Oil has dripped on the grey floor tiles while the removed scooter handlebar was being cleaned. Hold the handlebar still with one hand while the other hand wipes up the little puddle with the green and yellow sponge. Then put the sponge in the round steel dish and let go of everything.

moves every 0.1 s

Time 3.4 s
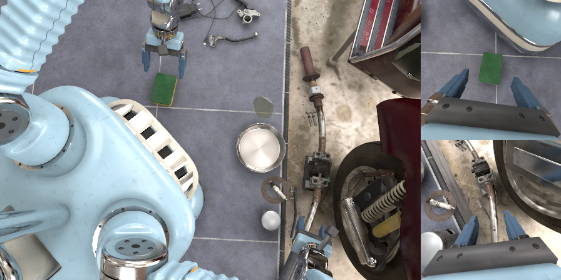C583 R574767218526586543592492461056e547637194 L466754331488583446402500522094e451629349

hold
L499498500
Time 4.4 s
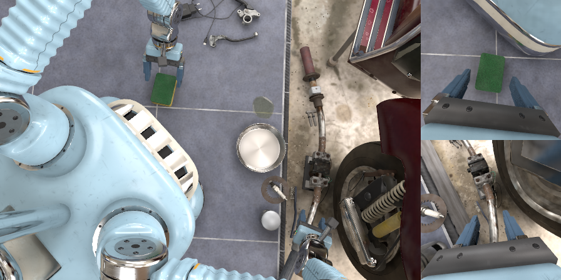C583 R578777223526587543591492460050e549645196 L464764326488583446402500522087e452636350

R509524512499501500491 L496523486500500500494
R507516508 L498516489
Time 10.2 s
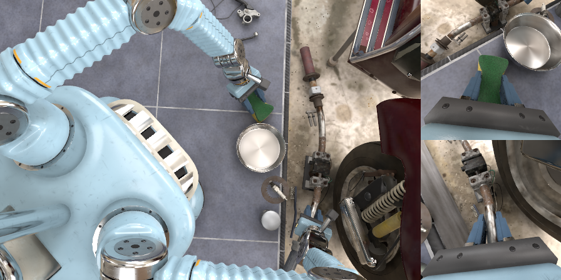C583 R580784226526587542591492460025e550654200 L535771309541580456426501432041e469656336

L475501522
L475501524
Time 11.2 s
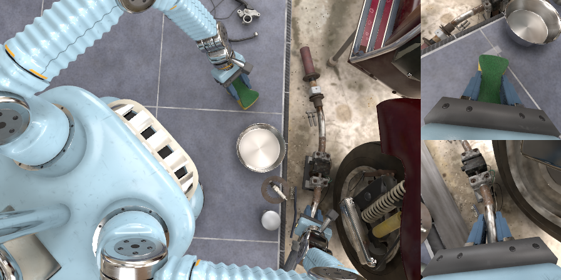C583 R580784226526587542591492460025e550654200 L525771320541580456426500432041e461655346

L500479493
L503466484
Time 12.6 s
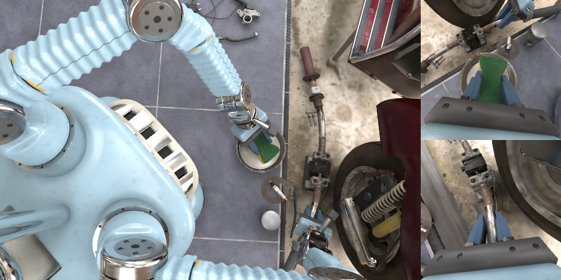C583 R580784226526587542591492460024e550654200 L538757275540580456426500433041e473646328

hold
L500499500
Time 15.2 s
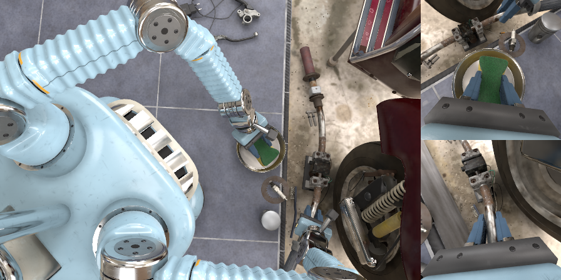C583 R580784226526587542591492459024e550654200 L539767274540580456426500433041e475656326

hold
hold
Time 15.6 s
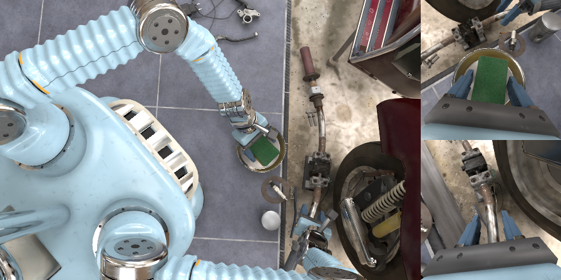C583 R580784226526587542591492459047e550654200 L539767274540580456426500433075e475656326

hold
R499495499 L498496501
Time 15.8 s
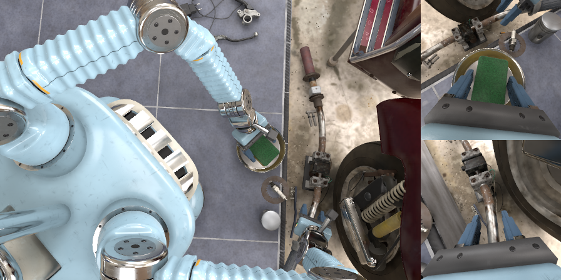C583 R580784226526587542591492459047e550654200 L539767274540580456426500433075e475656326

R498490496 L496493503
R495481492 L493485507
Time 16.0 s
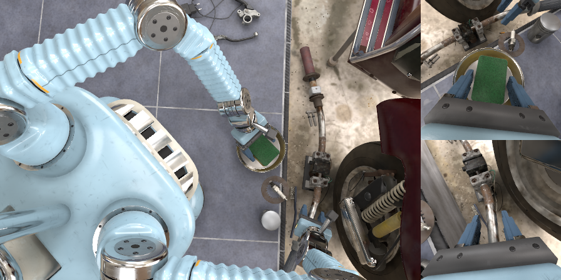C583 R580782225526587542591492459047e550653199 L538765275540580456426500433075e474655327

R492472487 L490476511
R490463483500500500540 L487465515500500500519
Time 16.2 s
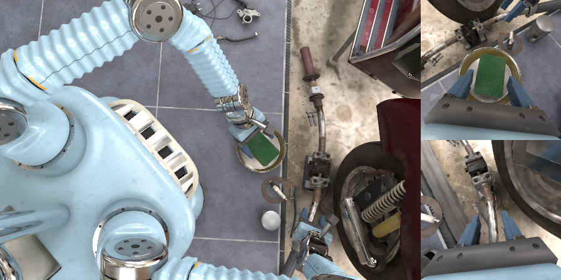C583 R578777222526587542591492459047e550648198 L536760277541580456426500432075e473651330

R488457479500500500540 L485458515
R487453478500500500540 L484454516
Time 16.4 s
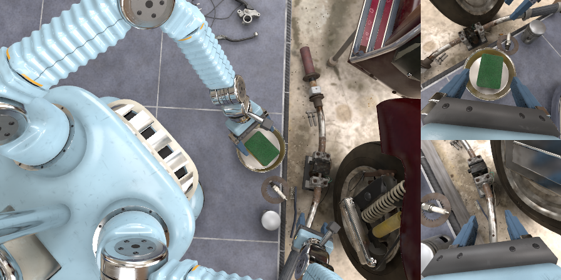C583 R575768218526587542591492459068e548640195 L533752280541580456426500432094e470644333

R486452477500500500533 L484452517
R487456480 L485456515
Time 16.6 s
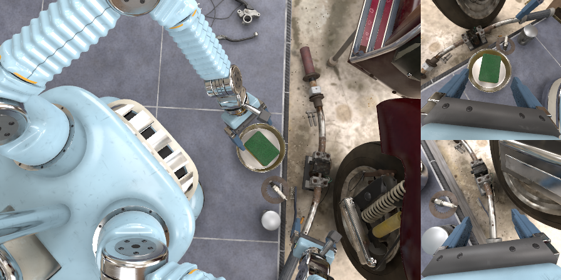C583 R573760214527587542591492459094e545631193 L530744283541580456426500432094e466635334

R489463483 L488463512
R493475489 L492475507
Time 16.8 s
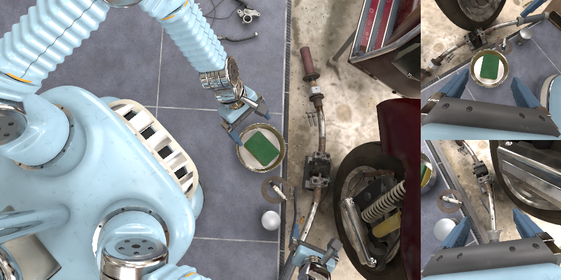C583 R571753211527587542591492459094e542624190 L528737286541580456426500432094e463627334

R496487495 L496486504
L498495501
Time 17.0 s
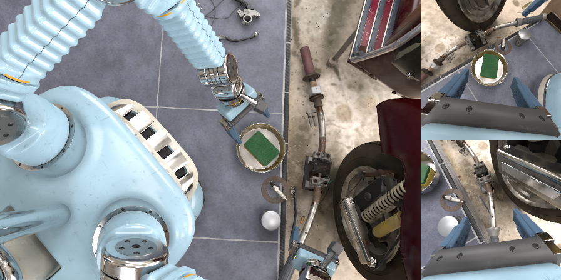C583 R570751210526587542591492459094e540621189 L528735286540580456426500432094e462623334

hold
hold
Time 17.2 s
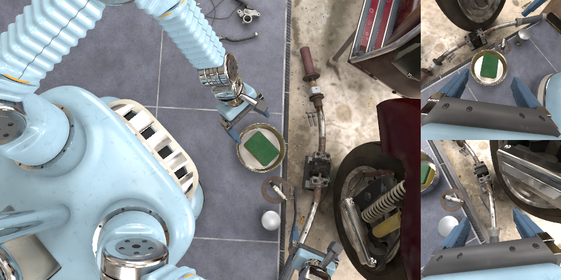C583 R570752210526587542591492459094e540621189 L528735286540580456426500433094e462623334

hold
hold
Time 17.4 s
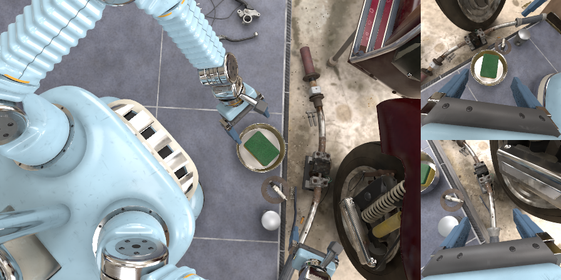C583 R570752210526587542591492459094e540621189 L528735286540580456426500433094e462623333

hold
hold
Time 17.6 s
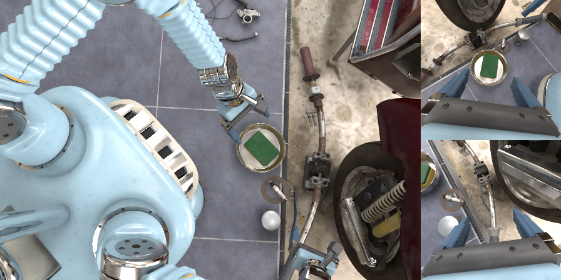C583 R570752210526587542591492459094e540621189 L528735286540580456426500433094e462623333

hold
hold
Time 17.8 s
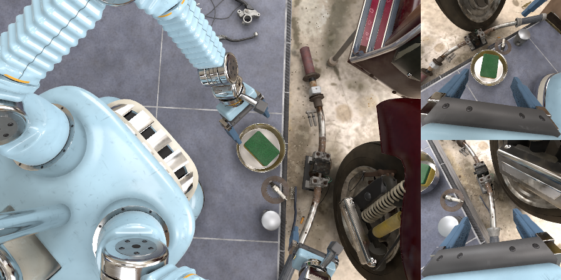C583 R570752210526587542591492459094e540622189 L528735286540580456426500433094e462623333

hold
hold
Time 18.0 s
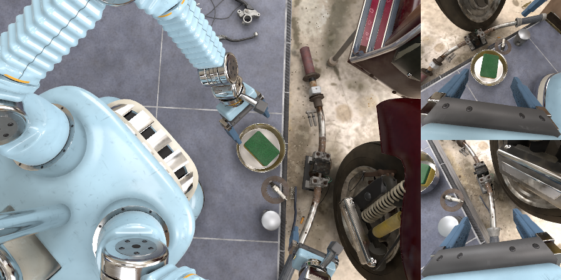C583 R570752210526587542591492459094e540622189 L528735286540580456426500433094e462623333

hold
hold
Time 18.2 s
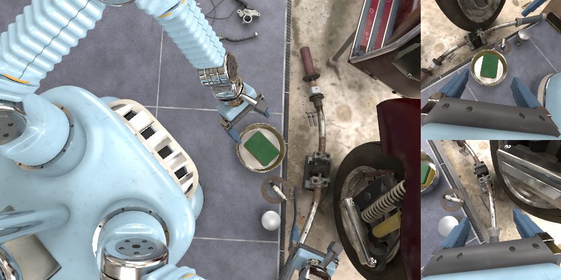C583 R570752210526587542591492459094e540622189 L528735286540580456426500433094e462623333

hold
hold
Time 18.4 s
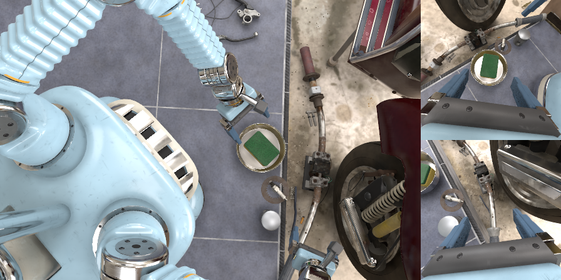C583 R570752210526587542591492459094e540622189 L528735286540580456426500433094e462623333

done
